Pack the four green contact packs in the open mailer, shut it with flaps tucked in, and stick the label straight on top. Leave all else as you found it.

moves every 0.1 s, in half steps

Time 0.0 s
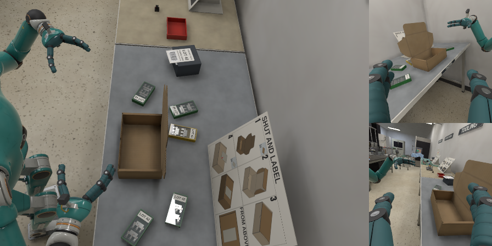C558 R460706332509506599597478492126t500425646i512574647m488574647e423767255 L423719447568508427428523435126t500575645i512426647m488426647e339775487

hold
B501502495
B504508482
B507516465
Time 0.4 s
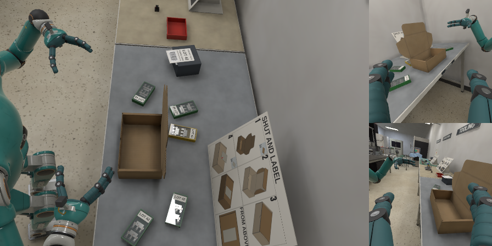C558 R459706330513506599597478489126t500425646i512574647m488574647e420767255 L426719446565509425425523438126t500575645i512426647m488426647e342775489

B510522450
B513526440
B514528435
B514528436
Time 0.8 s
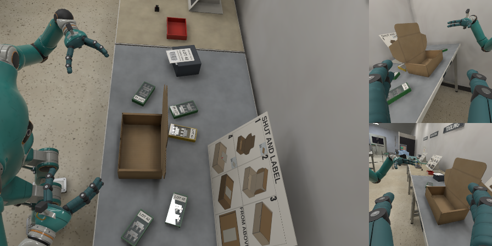C558 R454706325528506596594478474126t500425646i512574647m488574647e402767257 L439719445553508415416523450126t500575645i512426647m488426647e365775501

B512525443
B509519455
B506512471
B503505488
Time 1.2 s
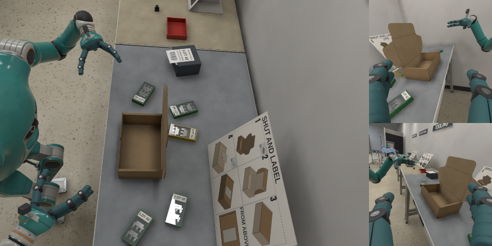C558 R448706321542507591589478460126t500425646i512574647m488574647e387767261 L451719442540508409410523463126t500575645i512426647m488426647e385775507

hold
hold
hold
hold
hold
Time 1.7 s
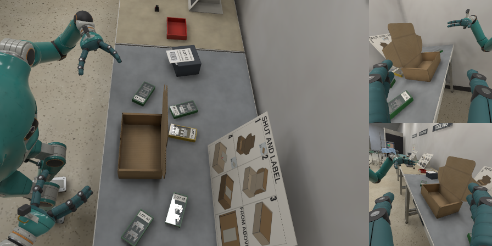C558 R448706321541506591589478461126t500425646i512574647m488574647e387767260 L451719442540508409410523463126t500575645i512426647m488426647e385775507

R527508499491498505500t500508500i500492500m500492500 L526486497499488506500t500492500i500509500m500509500
R556516497481496508500t500512500i500488500m500488500 L553470496499476511500t500488500i500512500m500512500
R579524497475496510500t500511500i500489500m500489500 L569460497500470513500t500489500i500511500m500511500
R589528496471496512500t500509499i500490499m500490499 L574458498500466516500t500491500i500511500m500511500
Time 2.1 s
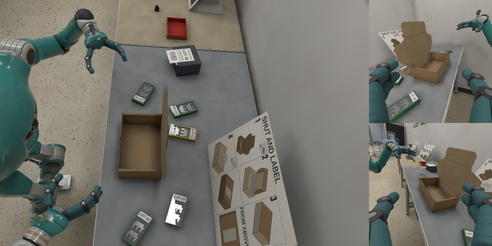C558 R456708320539516591591478465113t500434646i512564647m488564647e393759256 L458715442550511414414518453113t500566646i512436647m488436647e390767513

R590528495470494513500t500507500i500489500m500489500 L570462496500464516500t500493500i500511500m500511500
R589530494470494513500t500506500i500489500m500489500 L568466495498464514500t500494500i500511500m500511500
R589534494469496512500t500506500i500489500m500489500 L560474496498464514500t500494500i500511500m500511500
R590536495469496512500t500507500i500496500m500496500e551402493 L552482495498464514500t500494500i500504500m500504500
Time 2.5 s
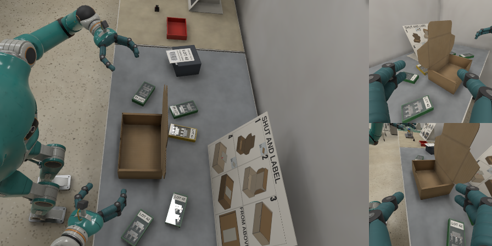C558 R478717319531543585595481474089t500444646i512550647m488550647e405741253 L476707441570518431429508430090t500556646i512450647m488450647e398748521

R590538495471496512500t500507500i500496500m500496500e557412504 L545488495498464514500t500493500i500504500m500504500
R589538494473496511500t500501500i500499500m500499500e569436520 L538494496498464517500t500496500i500500499m500500499
R591542492476498509500t500501500i500494500m500494500e580468534 L533498497498464517500t500499500i500505500m500505500
R589542494479498506500i500499500m500499500 L530500497500464516500t500500499i500501500m500501500e542434495
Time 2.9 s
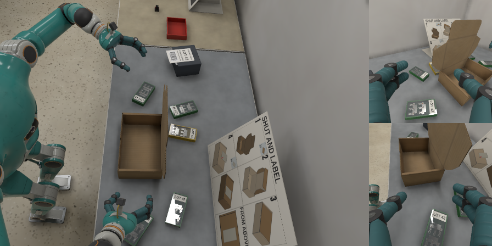C558 R497726316524562575597485481081t500448646i512546647m488546647e420727256 L485706441583527452450500413081t500551646i512453646m488453646e404731523

R589546496482498506500t500502500i500499500m500499500 L526506495500466516500i500501500m500501500
R589548496484498505500t500510500i500494500m500494500 L523510494498466514500t500491500i500506500m500506500
R587548498487498505500t500504500i500501500m500501500 L522514496498466514500t500496500i500499500m500499500
R584548500488498504500t500505500i500498500m500498500 L520516497498466517500i500499500m500499500
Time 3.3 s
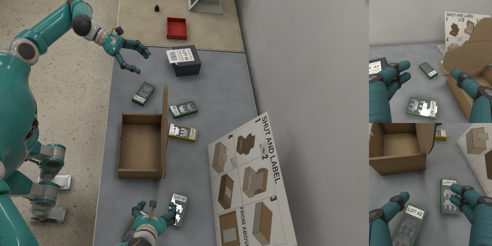C558 R516737314519571568598488484071t500455646i512543647m488543647e438727268 L490708440590536474474495404072t500546646i512457647m488457647e417721518

R575542502491498502500t500498500i500503500m500503500 L518520496498466517500
R558534503493500501500 L515524493500466516500
R532520502 L509528493500466516500
L507530492500466516500e554474452
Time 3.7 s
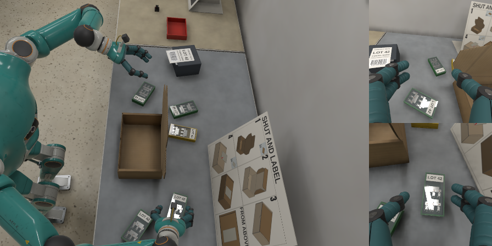C558 R528744313518575564598489486075t500453646i512545647m488545647e448725279 L494713440588547497501492400075t500547645i512455647m488455647e432720508

R501500502i500501500m500501500 L505532493500464516500e543458458
L505532496500464516500e538458460
L503534495500466516500e535462460
L501536494500466516500e532464460
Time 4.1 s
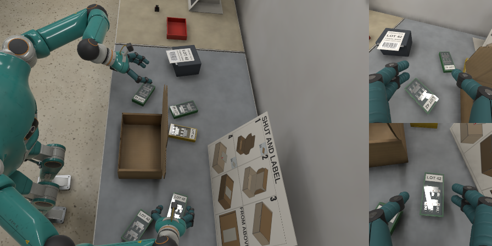C558 R528744313518575564598489485076t500453646i512546647m488546647e448725279 L495721439580556519528493404075t500547645i512455647m488455647e441711499

L499536496500466516500e529468459
Re500498500 L499538496498466517500e522458460
L498540494498466517500e518450461
L496536495500466516500e516452459
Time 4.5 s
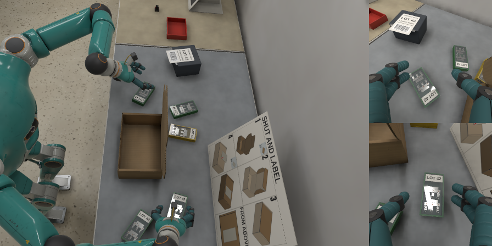C558 R528744314518575564598489485076t500453646i512546647m488546647e448725279 L494729439565566538552497415075t500547645i512455647m488455647e446702490

R500500500 L495536494500466516500e517460456
L496536495498466517500e515466458
L496538495498466517500e515476460
L495536494498466514500e516486459
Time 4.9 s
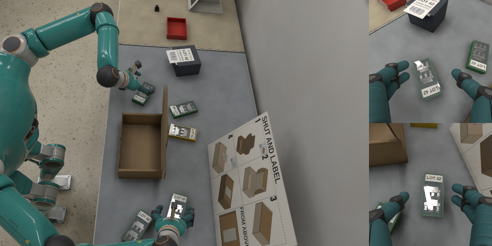C558 R528744314518575564598489485076t500453646i512546647m488546647e448725279 L493737438545573552573504431075t500547645i512455647m488455647e449694481

L494538492498468514500e515490460
L495534494498472514500e513494465
L498520497499482508500
hold
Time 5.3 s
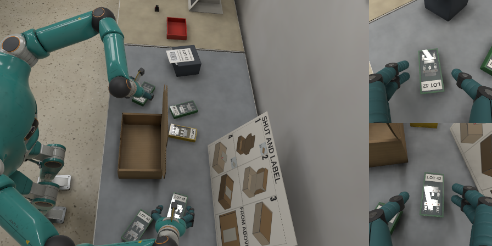C558 R528744313518575564598489485076t500453646i512546647m488546647e448725279 L492744437527576559584511447075t500547645i512455647m488455647e452693473

hold
hold
L503520508e498498504
L505540516t500497500i500504500m500504500e497496505
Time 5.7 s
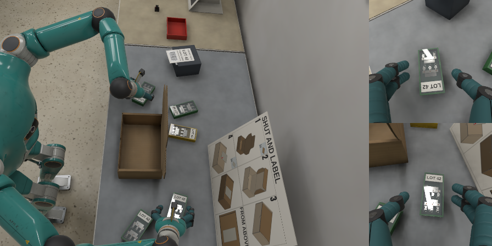C558 R528744313518575564598489485076t500453646i512546647m488546647e448725279 L492746438527576559584511448075t500547645i512455647m488455647e452693474

L508542519498498501500t500489500i500512500m500512500e495492507
L506534518t500489500i500512500m500512500e495490504
L508530517500500500500t500488500i500512500m500512500e496488501
L506530518t500488500i500512500m500512500e497492500
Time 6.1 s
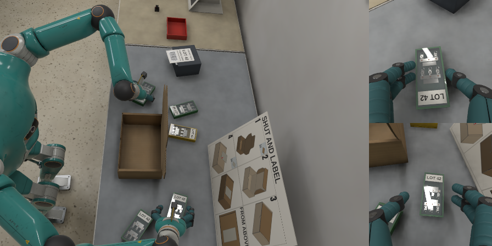C558 R528744314518575564598489485076t500453646i512546647m488546647e448725279 L493755442526576559585511448051t500535646i512467647m488467647e451691475

L504516512t500488500i500511500m500504500e497494502
L501506504t500496499i500502499m500504499e497494502
Lt500489497i500507498m500510498
Lt500484494i500512496m500515496
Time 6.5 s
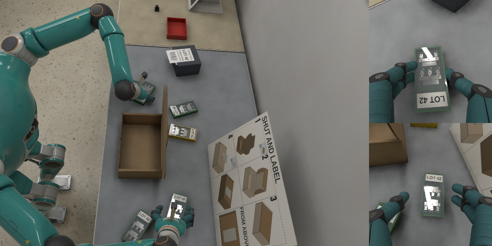C558 R528744314518575564598489485076t500453646i512546647m488546647e448726279 L494756443526576559585511448047t500533646i512470647m488467647e451690475

Lt500484495
Lt500482495i500514496m500517496
Li500514497m500516497
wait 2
L500470497e491470495
L499438493500506500500e481448495
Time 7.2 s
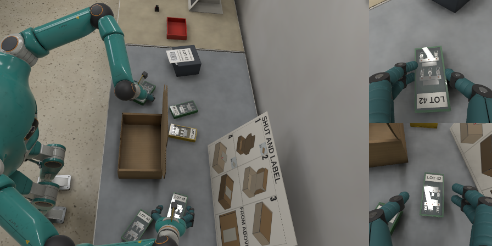C558 R528744314518575564598489485076t500453646i512546647m488546647e448725279 L494754443526576559585511448047t500532645i512470646m488468647e450688474

L496424475499518498500e479450496
L492432461500530500500
L492438451500534500500
L489446447500536500500
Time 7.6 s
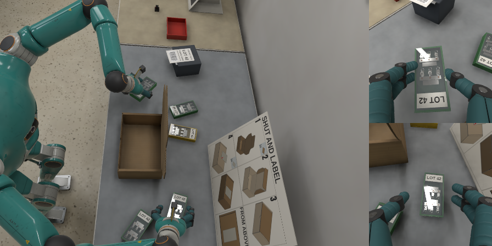C558 R528744314518575564598489485076t500453646i512546647m488546647e448726279 L493739436537576553573511433046t500532645i512470647m488468647e446679473

L488452443500538500500
L490456442500538500500
L492460438500538500500
L494466434500538500500
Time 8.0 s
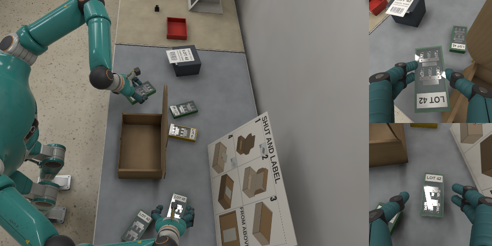C558 R528744314518575564598489485076t500453646i512546647m488546647e448726279 L491729423551576540551511415046t500532645i512470647m488468647e444674471

L496478430498536501500
L500488429498536501500
L506498429500538500500
L511504433500538500500
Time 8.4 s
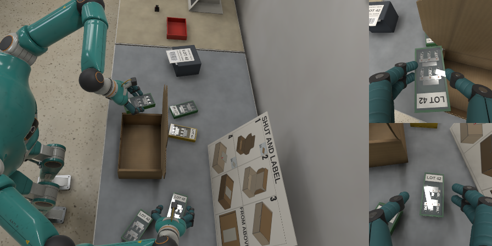C558 R528744314518575564598489485076t500453646i512546647m488546647e448726279 L491726407559577525526511404046t500532645i512470647m488468647e445673466

L518512432500538500500
L521516430499536498500
L521516433499534498500
L518514442500530500500
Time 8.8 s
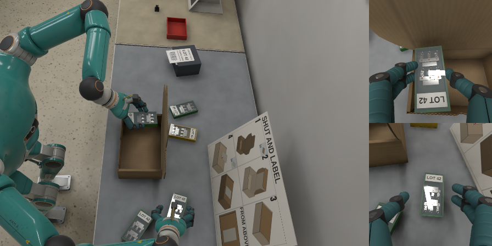C558 R528744314518575564598489485076t500453646i512546647m488546647e448726279 L495729391564576508499511401046t500532645i512470647m488468647e449676460

L511508466500518500500
L504504489
L500500500497502500500
hold
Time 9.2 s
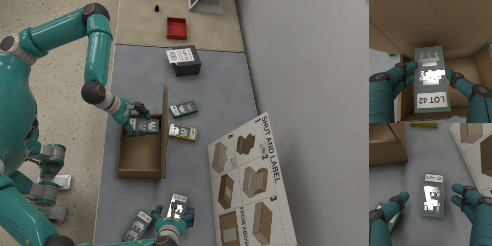C558 R528744314518575564598489485076t500453646i512546647m488546647e448726279 L497730387564576503491511401046t500532645i512470647m488468647e450678459

hold
R508520507 L498530501500498500500
R515540513t500504500i500496500m500496500 L497560502500496500500
R516546518t500511500i500489500m500489500 L498576501500496500500
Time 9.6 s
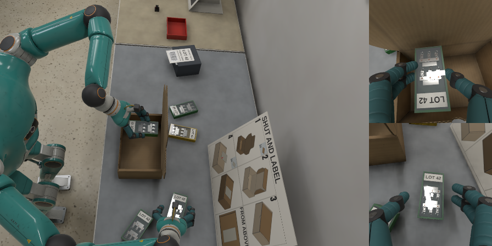C558 R529747314518575564598489485076t500453646i512546647m488546647e449727280 L496735387564576502491510401046t500532645i512470647m488468647e451681459

R512538519500498500500i500488500m500488500 L501576502500496500500e516530488
R506532518t500511500i500488500m500488500 L503568500
R504528518t500512500i500488500m500488500 L503554500
R501518512t500512500i500489500m500489500 L501540502
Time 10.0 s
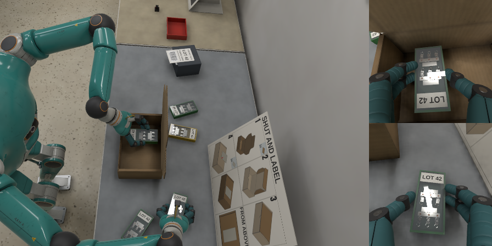C558 R532756319518575564598489486049t500466646i512531647m488533647e450731282 L497751387564576504494510401046t500532645i512470647m488468647e454687457

Rt500505499i500497499m500496499 L500524500t500487497i500510497m500512497
Rt500511496i500494497m500490497 L500512500t500495499i500504499m500504499
Rt500517494i500489496m500485496 Lt500501500i500499500m500499500
Rt500516495 Lt500502500i500498500m500498500
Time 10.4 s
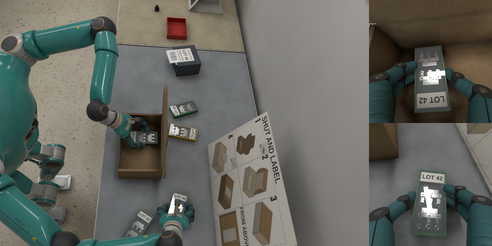C558 R532756319518575564598489486047t500468645i512530646m488532647e449731282 L497755387564577504494510401048t500533645i512470646m488467647e455689457

R500504500t500518495i500486497m500483496 Lt500503500i500496500m500497500
Lt500504500i500495500m500496500
Lt500508500i500491500m500493500
Lt500506500m500495500
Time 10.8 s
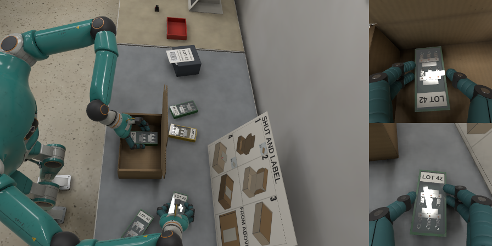C558 R532756319518575564598488486046t500468645i512530646m488532647e449731282 L497754387564577504494510401058t500538645i512465646m488462647e455689457

hold
hold
hold
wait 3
R499480498 L499476498
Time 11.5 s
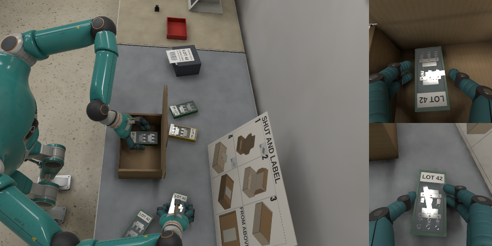C558 R532756319518575564598488486046t500468645i512530646m488532647e449731282 L497754387564577504494510401065t500542645i512460646m488459647e455689457

R494458499500502503500 L497450500
R482446499500510500500 L494434502
R465450497500516500500 L491430507500502500500t500504500i500496500m500496500
R452458494500522500500 L492432519500506500500t500512500i500488500m500488500e476462531
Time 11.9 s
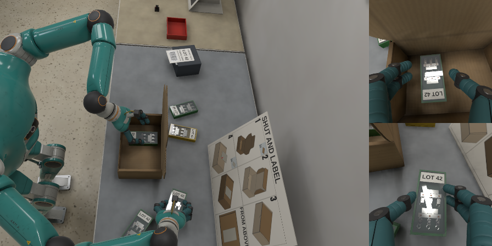C558 R528747319522575563597489479046t500468645i512530647m488532647e446728277 L496742388564576503493510401066t500542645i512459646m488459647e452683459

R445464498500524500500 L493440536500510500500t500503500i500496500m500496500
R440468499500526500500 L495454555500516500500t500508500i500491500m500491500
R439470500500526500500 L496466569500520500500t500514500i500486500m500486500
R439472500500526500500 L498476578498522501500t500522500i500478500m500479500
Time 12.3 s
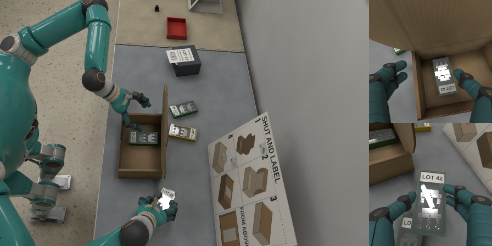C558 R516740319534575557591488461046t500468645i512530647m488532647e432727264 L494731399565576496482510402089t500553645i512448647m488447647e446679475

R440472501501528502500 L501482578498526501500t500520500i500482500m500482500
R442472504501528502500 L508486575500528500500t500512500i500486499m500486499e446514593
R447472506500526500500 L515492567500528500500e446516580
R453474511500526500500 L519496559498528501500t500503500
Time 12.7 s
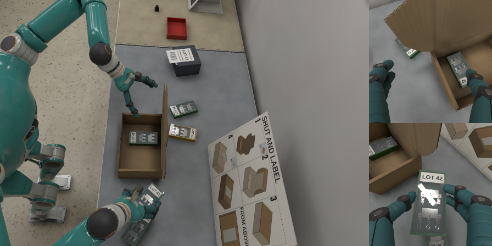C558 R504733320545575549581488443046t500468645i512530647m488532647e419718255 L496728414562576482462509408126t500573646i512427646m488427647e434682495

R457476516501528502500 L522500554498528501500
R462478522500528500500 L527500547498528501500
R467480529500526500500 L531504542500528500500
R474484535500526500500 L536510536499528498500
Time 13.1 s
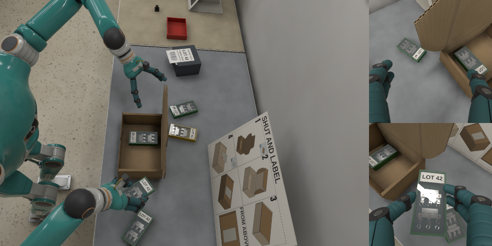C558 R495729325554575539568488428046t500468645i512530647m488532647e413710254 L501728424557576469444508418126t500575645i512426646m488426646e427688505

R481486540500528500500 L539514530497528500500
R488490555501528502500 L543516525498528501500
R493492566501528502500 L544518521500528500500
R500496571500528500500 L548524516499530498500
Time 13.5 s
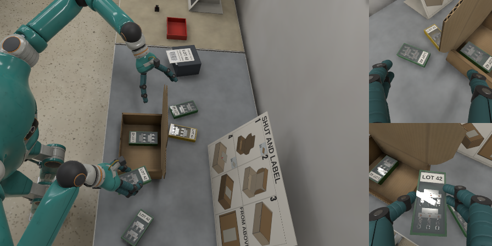C558 R492727336560575527552489415046t500468645i512530647m488532647e426713260 L510731430549576457428507431126t500575645i512426646m488426646e428693506

R505500575499526498500 L550528512499530498500e526524487
R508504578502526499500 L555530508499528498500e536524477
R511506578502526499500 L556532507499528498500
R511508575500526500500e572486588 L557534504497528500500
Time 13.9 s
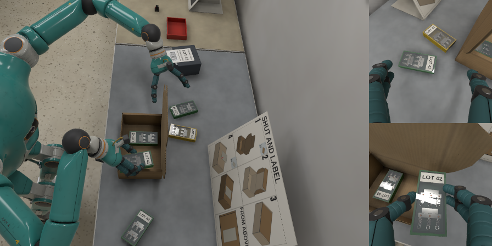C558 R494728352564575514534489407046t500468645i512530647m488532647e447715278 L522737432538575446415507448126t500575645i512426646m488426646e436699502

R511510573500524500500e555468584 L555534502500526500500
R509508564499520498500e541464572 L551532500500524500500
R507508551500514500500e529472559 L543526499499520498500
R504504528502508499500e512482529 L526516500
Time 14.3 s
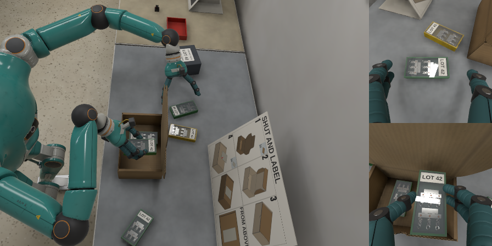C558 R496729365566575504520488403046t500468645i512530647m488532647e457708293 L531744432528575440407505463126t500575645i512426646m488426646e446706491

R502500509
R498498501500500500500 L500500500502500499500
hold
L501500502500500500500
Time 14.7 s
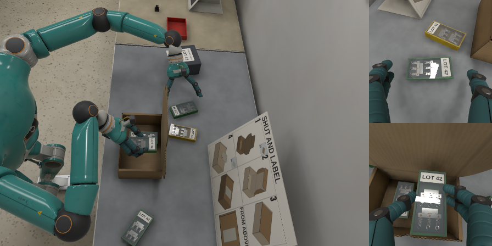C558 R497730367566575503518488402046t500468645i512530647m488532647e457707295 L533745432527575439406506466126t500575645i512426646m488426646e447707490

hold
R502506499 L500502497
R504532499500502500500e497500492 L504518489
R507560499500504500500e497506492 L511534481t500496500i500505500m500505500
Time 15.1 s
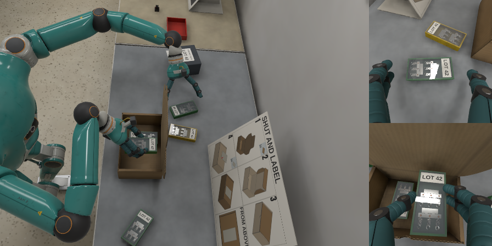C558 R497733367566575502517488402046t500468645i512530647m488532647e457708294 L534746431527575439406506466126t500575645i512426646m488426646e447708490

R510574500500504500500e501528494 L512538480499502498500t500488500i500513500m500513500
R508578501501504502500e502538496 L511532481t500488500i500513500m500512500
R506570501 L508530481t500490500i500512500m500511500
R506556501 L506526482t500493500i500512500m500511500
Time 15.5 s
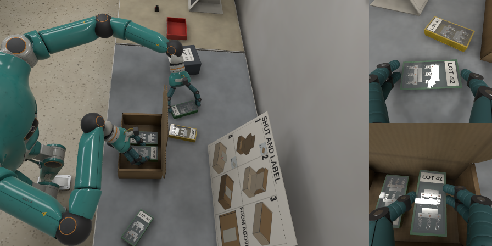C558 R499749367566575500514488402046t500468645i512530647m488532647e457714293 L536754426527574438406507467106t500563646i512440646m488439647e450712486

R503542500 L505520491t500497500i500505500m500499500
R501526502t500513497i500490498m500487497 L502508496t500506500i500505500m500499500
R500512500t500504499i500497499m500496499 Lt500499501m500505501
R500504500t500499500i500501500m500501500 Lt500491502i500508501m500512502
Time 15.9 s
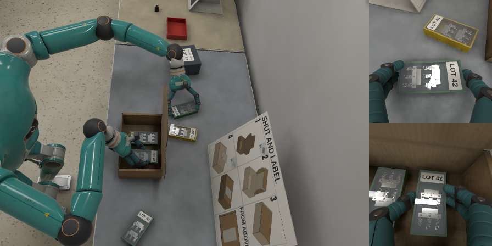C558 R499755367566575501514488402047t500467645i512530647m488533647e457718293 L537756425527574439406507467106t500565646i512446646m488439646e450713485

Rt500498500i500502500m500502500 Lt500479502i500515501m500519502
Rt500497500i500504500m500503500 Lt500480501i500515500m500518501
Rt500496500i500505500m500504500 Lt500480501i500516500m500519501
Rt500492500i500510500m500507500 Li500517500
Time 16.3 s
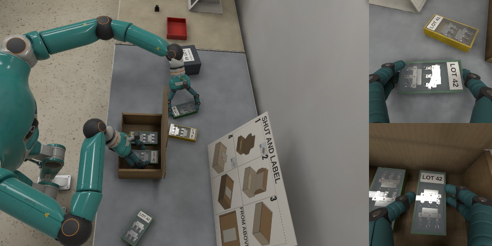C558 R499755367566575501514488402053t500464645i512533646m488536647e457718293 L537756425528574439406507467101t500562646i512447647m488441647e450713485

Rt500494500i500508500m500505500
hold
L500500500500500503500
hold
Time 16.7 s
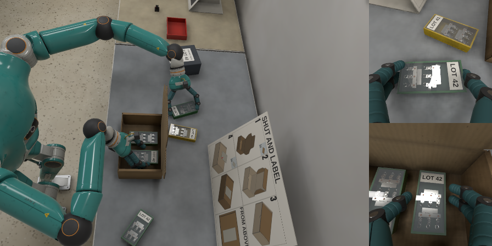C558 R499755367566575501514488402065t500458645i512540646m488540647e457718293 L537756425527574439406507466101t500562646i512447647m488441647e450713485

L500502500
hold
hold
R499482498 L498478501
R496464498 L495456504500498500500
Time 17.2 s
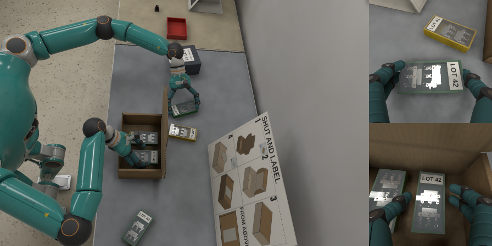C558 R499753367566575501514488402065t500458645i512540646m488541647e457717293 L537753426527574439406506466101t500562646i512448647m488441647e450712485

R494454499 L482444509500494500500
R494454499 L464452518500490500500
R495450497500502500500 L450458527500486500500
R493444495t500496500i500504500m500504500 L441462529500484500500
